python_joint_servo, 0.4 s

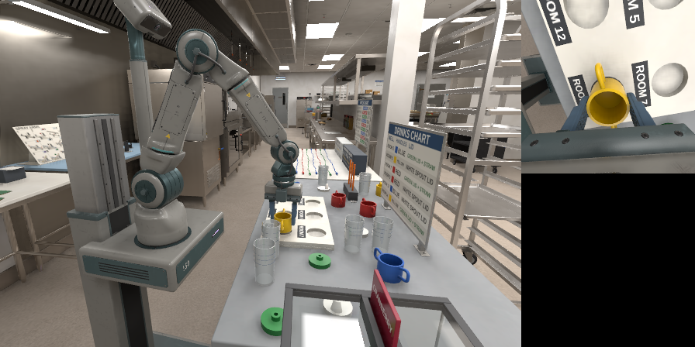R joints -1 17 24 129 -11 36 -57, 406 138 57, 0 0 -100, 100 -1 0, 56. Torso joints 499. Base. Camera 537 -639 422, -25 93 -26, 97 25 0
arm.servo_j([-0.012, 0.299, 0.411, 2.251, -0.196, 0.626, -0.990])
arm.gripper.move(0.056)
torso.move(0.499)
base.move(0.000, 0.000, 0.000)

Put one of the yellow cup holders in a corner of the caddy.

arm.servo_j([-0.026, 0.326, 0.399, 2.261, -0.219, 0.591, -0.968])
arm.gripper.move(0.053)
